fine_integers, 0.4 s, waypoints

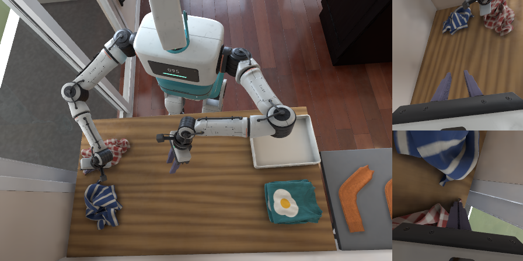R 608 -400 822, 31 -62 -72, 32 -64 70, 2. L 493 58 990, 47 -25 -85, -78 -56 -26, 40. Base. Camera 575 256 1899, -27 -14 -95, -25 97 -7
60808,-39991,82174,23200,5475,2200,236,49322,5799,99034,-26332,14686,-8659,4000,0,0,0

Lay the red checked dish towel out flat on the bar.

60481,-39547,84193,23212,5481,2190,272,49327,5803,99035,-26333,14685,-8660,4000,14,-1,4
